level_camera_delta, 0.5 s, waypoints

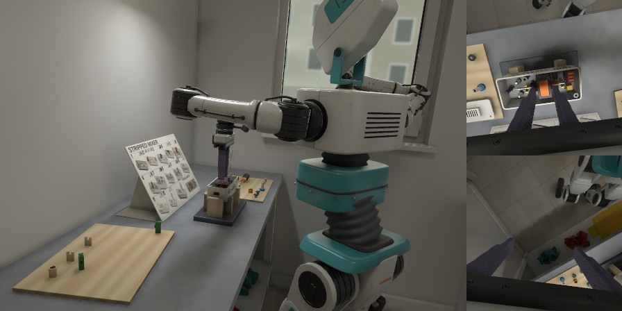R 457 178 1398, 0 100 0, -82 0 -58, 128. L -21 330 1245, 1 100 0, -24 0 -97, 35. Base. Camera 486, 1 20 98, 100 -6 0

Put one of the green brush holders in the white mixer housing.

R500500500 L429502415500438501497 B500500500
